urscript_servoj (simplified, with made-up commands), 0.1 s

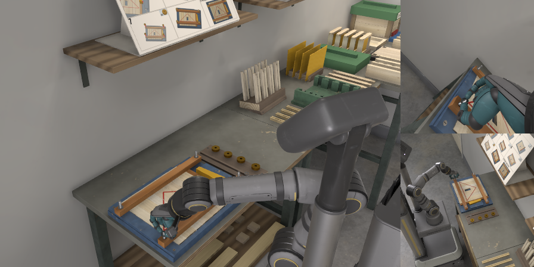R joints -18 -26 25 122 -17 55 49, 320 203 58, 0 0 -100, 100 0 0, 4, tips 14 26 90, 15 49 92, 6 37 56. Torso joints 265. Base. Camera -221 674 807, 56 -64 -53, -75 -66 -1
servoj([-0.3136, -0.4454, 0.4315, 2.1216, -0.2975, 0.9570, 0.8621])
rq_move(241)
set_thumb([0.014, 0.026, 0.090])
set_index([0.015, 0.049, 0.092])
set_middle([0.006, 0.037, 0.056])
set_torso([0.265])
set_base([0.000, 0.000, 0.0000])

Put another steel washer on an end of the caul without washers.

servoj([-0.3103, -0.4462, 0.4420, 2.1554, -0.3039, 0.9258, 0.8818])
rq_move(255)
set_thumb([0.015, 0.029, 0.089])
set_index([0.016, 0.045, 0.090])
